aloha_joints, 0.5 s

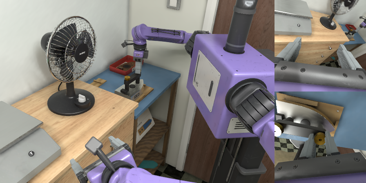R joints 117 124 66 128 -61 -121 -114, 285 -493 139, 0 0 -100, -30 -95 0, 27. L joints 129 88 53 103 -6 -67 138, 511 301 321, 35 -87 -36, -87 -44 22, 94. Torso joints 817. Base. Camera 495 757 775, -14 -84 -52, -99 13 5
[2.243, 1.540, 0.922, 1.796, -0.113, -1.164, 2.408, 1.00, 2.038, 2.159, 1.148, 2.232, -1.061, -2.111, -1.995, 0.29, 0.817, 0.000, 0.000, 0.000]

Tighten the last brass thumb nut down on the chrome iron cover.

[2.244, 1.540, 0.923, 1.796, -0.113, -1.164, 2.409, 1.00, 1.892, 2.130, 1.243, 2.233, -1.072, -1.998, -1.140, 0.00, 0.816, 0.000, 0.000, 0.000]
